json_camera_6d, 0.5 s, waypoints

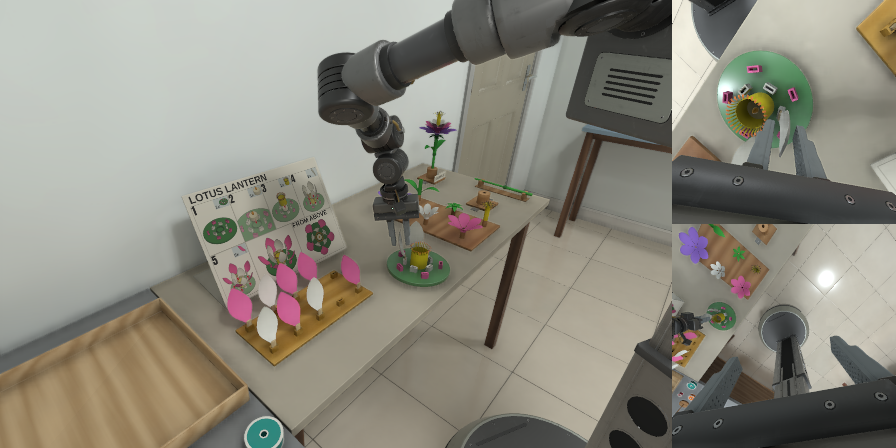R 594 -443 816, 0 87 49, 99 -8 14, 110. L 170 42 1032, 18 88 44, -96 6 28, 24. Base. Camera 623, 0 -87 -49
{"right": {"position": [0.594, -0.443, 0.816], "rotation": [-0.160, -0.480, 0.863, 0.987, -0.076, 0.140], "gripper": 0.110}, "left": {"position": [0.170, 0.042, 1.032], "rotation": [-0.218, 0.475, -0.852, -0.958, 0.061, 0.280], "gripper": 0.024}, "base": [0.000, 0.000, 0.000]}

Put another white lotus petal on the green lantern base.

{"right": {"position": [0.594, -0.443, 0.816], "rotation": [-0.160, -0.480, 0.863, 0.987, -0.076, 0.141], "gripper": 0.110}, "left": {"position": [0.128, -0.011, 0.976], "rotation": [-0.281, 0.470, -0.837, -0.943, 0.029, 0.332], "gripper": 0.024}, "base": [0.000, 0.000, 0.000]}
